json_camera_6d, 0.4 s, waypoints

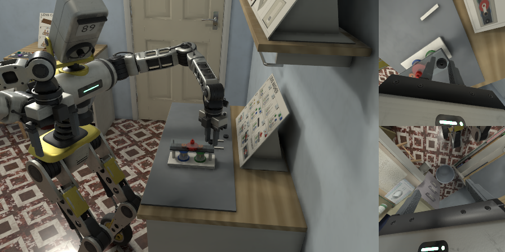R -352 40 841, -2 87 50, 49 -43 76, 110. L 87 58 1233, -2 87 49, 64 39 -66, 32. Base. Camera 1539, 2 -87 -50
{"right": {"position": [-0.352, 0.040, 0.841], "rotation": [-0.873, -0.257, 0.414, 0.487, -0.425, 0.763], "gripper": 0.110}, "left": {"position": [0.087, 0.058, 1.233], "rotation": [0.771, -0.300, 0.562, 0.636, 0.393, -0.664], "gripper": 0.032}, "base": [0.000, 0.000, 0.000]}

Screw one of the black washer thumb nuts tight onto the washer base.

{"right": {"position": [-0.352, 0.040, 0.841], "rotation": [-0.873, -0.257, 0.414, 0.487, -0.425, 0.763], "gripper": 0.110}, "left": {"position": [0.087, 0.058, 1.233], "rotation": [0.269, -0.471, 0.840, 0.963, 0.150, -0.225], "gripper": 0.032}, "base": [0.000, 0.000, 0.000]}
